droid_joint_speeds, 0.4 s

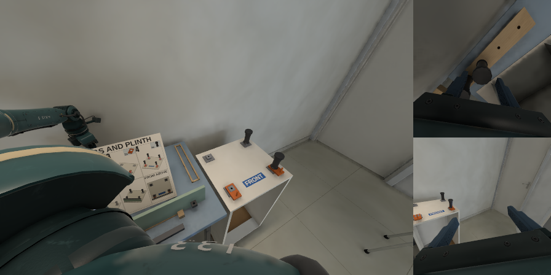R joints -32 8 81 138 110 -73 113, 245 -425 1066, 96 24 -12, 26 -89 38, 110. L joints 67 103 -96 65 -72 66 -41, 200 736 868, 2 0 -100, 3 -100 0, 62. Torso joints 394. Base. Head 33 39. Camera 101 47 1333, 65 42 -63, 54 -84 0

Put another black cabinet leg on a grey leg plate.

[0.00, 0.00, 0.00, 0.00, 0.00, 0.00, 0.00, 0.00, -0.07, -0.16, -0.26, -0.14, 0.23, -0.27, -0.10, 0.43, 0.000, 0.000, 0.000, 0.000, 0.00, 0.00]
